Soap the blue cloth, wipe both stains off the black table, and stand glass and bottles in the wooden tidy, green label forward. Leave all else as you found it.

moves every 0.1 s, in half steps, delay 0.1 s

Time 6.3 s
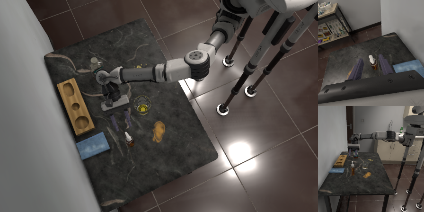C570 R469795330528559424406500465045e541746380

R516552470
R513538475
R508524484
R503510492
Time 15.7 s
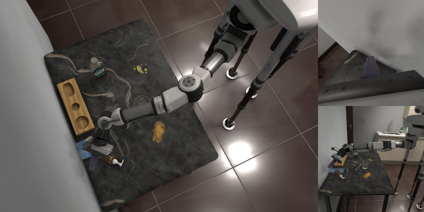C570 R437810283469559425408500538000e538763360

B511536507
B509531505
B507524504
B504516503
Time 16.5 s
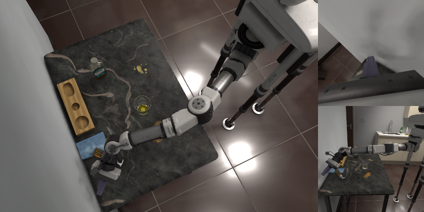C570 R443810267471559425407500537000e544763342

hold
hold
R505502504500504500540
R509502508500510500540
R520504515500518500540
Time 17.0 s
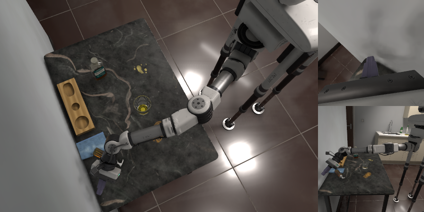C570 R444810268468559426408500539000e547762340

R529508523500524500540
R538510529500532500540
R538512534502538501540
R536512537502540501530
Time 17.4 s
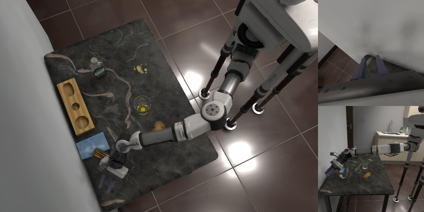C570 R450812272456559432416500555042e564757332

R532512537503540499500
R527510538501540498500
R526510537500540500500
R522510535502540501500e554484490
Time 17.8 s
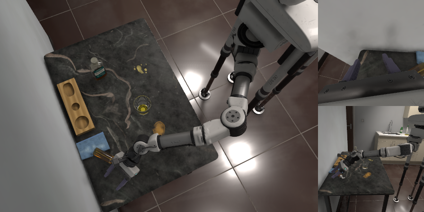C570 R457814281437559450438501578065e580755327

R520510535502540501500e541474496
R515510537501540498500e525464502
R513512536501540498500e516464504
R506508533503538499500e515490500
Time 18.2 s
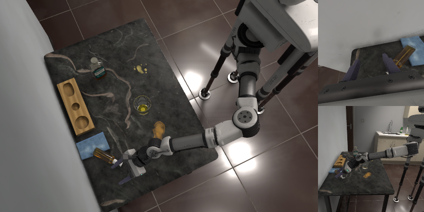C570 R460816288427560467459501591065e586749327

R503506529502536501500e526536489
R497508533500536500500e533580484
R494508534500538500500
R490506535500542500500
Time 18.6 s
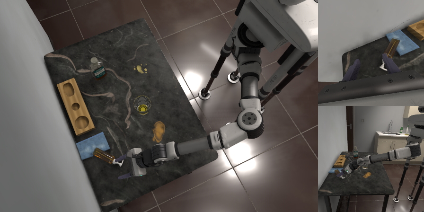C570 R460818295421560489486500599065e591762325

R486506533500542500500
R479506534500542500500
R473506532500540500500
R468504530500540500500
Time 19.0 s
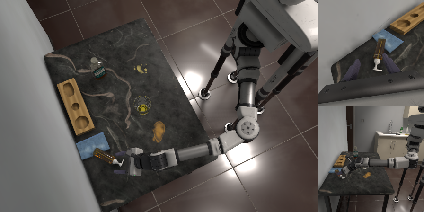C570 R456819301421560512515500599065e587777326

R464504528500540500500
R460504527499538502500
R460504522497532501500
R467502516498524499500
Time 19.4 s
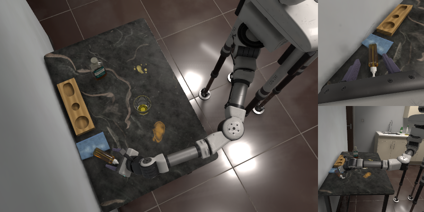C570 R448820307427560532540500591065e572782330

R478500510500516500500
R490498504500508500500
R496500500
hold
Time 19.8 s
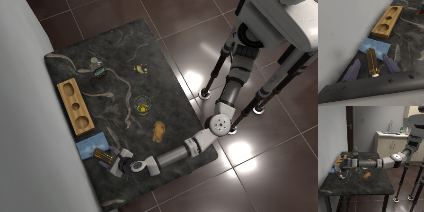C570 R446820308430560538547500588065e564782332

hold
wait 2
R500498500
R502496501
hold
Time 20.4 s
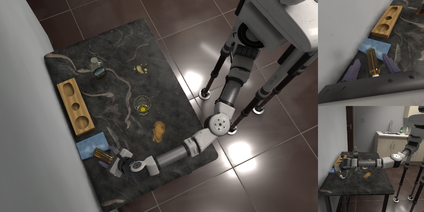C570 R445820308430560538547500588065e565781332

hold
hold
R499508502
R499518502500498500500
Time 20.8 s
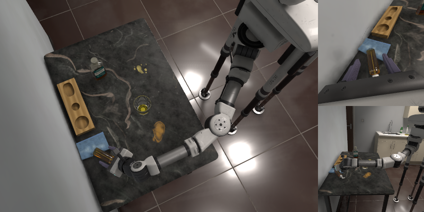C570 R446820308430560538547500588065e565782332

R500536500
R502550501500496500500
R500556500
R500552500500498500500
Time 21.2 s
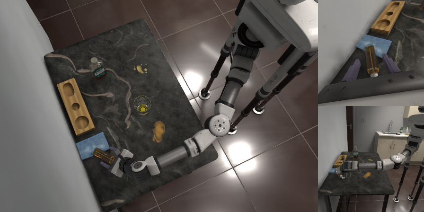C570 R446830308429560536545500589065e565786333

R500540500
R500528500
hold
R500504500
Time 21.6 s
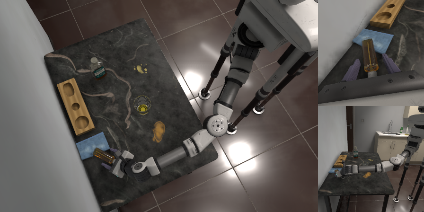C570 R446835308429560536545500589065e564789334

hold
R500500500500500500460
R500500500500500500460
R500500500500500500460
hold
R500500500500500500460
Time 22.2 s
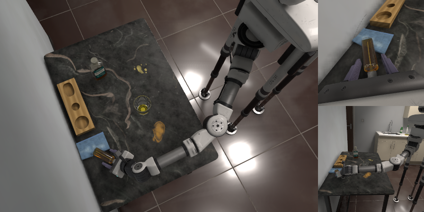C570 R446835308429560536545500589043e564789334

R500500500500500500460
R500500500500500500490
R500500500500500500490
R500500500500500500490
hold
